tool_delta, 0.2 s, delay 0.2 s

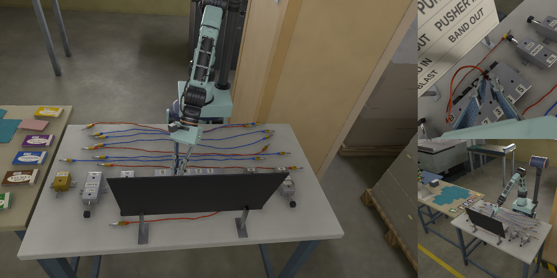R -43 770 636, -16 81 -57, -92 9 38, 11. Base. Camera 1809, 6 68 73, 100 -9 0

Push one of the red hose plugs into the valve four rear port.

R497500504500500500489 B500500500
